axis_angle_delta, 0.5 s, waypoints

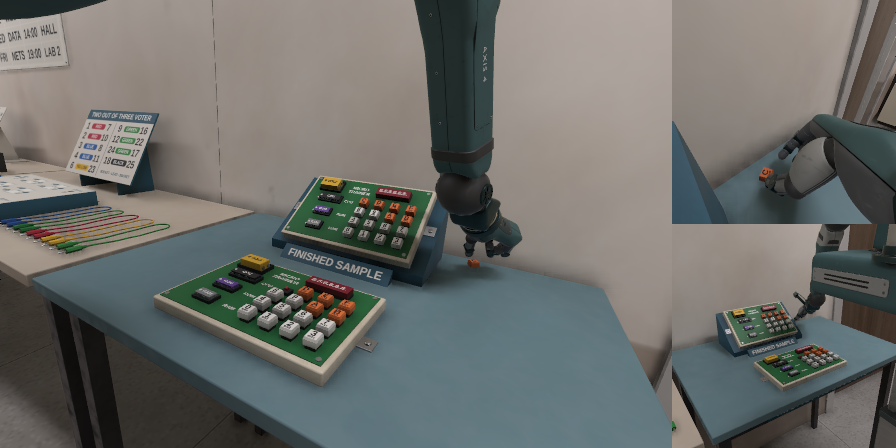R 716 -177 41, 55 33 -77, 52 -85 0, 16, tips 15 25 125, 15 69 126, 6 44 74. Base. Camera 22 -249 272, 82 50 -29, 53 -85 5

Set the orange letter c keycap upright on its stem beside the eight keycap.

position: 1.6 0.9 -2.6; rotation: -0.39 0.40 0.83 2.6; gripper: 1.6; thumb: 0.0 0.0 0.0; index: 0.0 0.0 0.0; middle: 0.0 0.0 0.0
base: 0.0 0.0 0.0
